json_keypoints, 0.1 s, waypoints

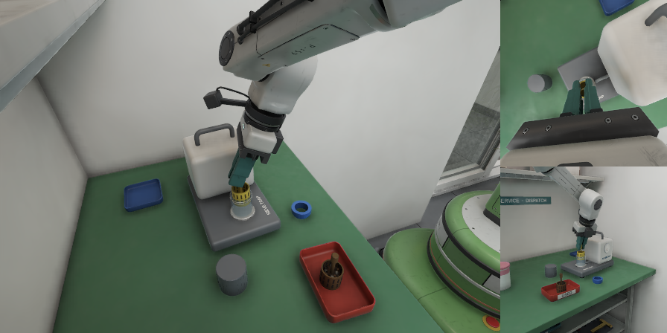R 798 -99 129, 39 -8 -92, -21 -98 -1, 10. Base. Camera 885 316 466, -21 -77 -60, -95 30 -5
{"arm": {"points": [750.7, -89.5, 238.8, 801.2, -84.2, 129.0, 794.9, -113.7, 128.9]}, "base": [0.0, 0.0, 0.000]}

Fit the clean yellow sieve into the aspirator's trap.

{"arm": {"points": [751.2, -89.6, 214.7, 800.1, -89.4, 104.7, 795.9, -109.0, 104.6]}, "base": [-0.4, 0.0, 0.000]}
